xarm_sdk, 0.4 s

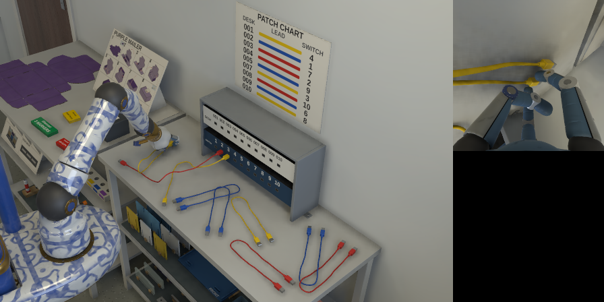R 597 385 10, 54 37 -76, 62 44 65, 31, tips 0 28 102, 19 10 147, -18 10 146. Base. Camera -157 -1238 1291, 43 68 -59, 85 -53 0
arm.set_servo_cartesian([596.8, 384.9, 10.4, 139.4, 0.7, 125.1])
arm.set_gripper_position(183)
arm.move_thumb(0.0, 28.0, 102.2)
arm.move_index(18.7, 10.5, 146.7)
arm.move_middle(-18.0, 10.0, 146.4)
base.move(0.0, 0.0, 0.0)

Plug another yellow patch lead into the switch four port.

arm.set_servo_cartesian([591.3, 385.6, 12.3, 139.4, 0.6, 122.8])
arm.move_index(18.6, 10.5, 146.8)
arm.move_middle(-18.1, 9.7, 146.6)
